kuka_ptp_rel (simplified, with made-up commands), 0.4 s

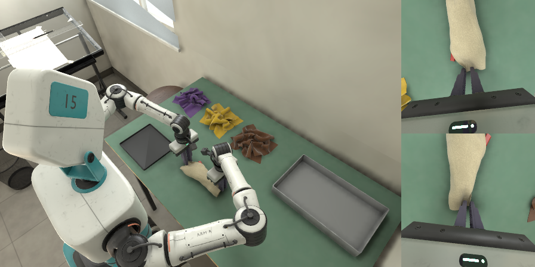R joints 93 33 -101 97 -89 80 -27, 470 -140 15, 0 0 -100, 100 1 0, 9. L joints 92 24 -101 96 91 -79 -18, 451 74 13, 0 0 -100, -100 -1 0, 14. Torso joints 274. Base. Camera 82 -532 1025, 40 52 -76, 74 -67 -7

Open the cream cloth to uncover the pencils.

R: PTP_REL {A1 -0.32, A2 0.21, A3 -0.13, A4 0.30, A5 -0.35, A6 -0.46, A7 0.18}
R: GRIP(3.0)
L: PTP_REL {A1 0.17, A2 0.11, A3 -0.74, A4 0.41, A5 -0.10, A6 0.78, A7 0.39}
L: GRIP(7.8)
SET_torso({t1 2.9})
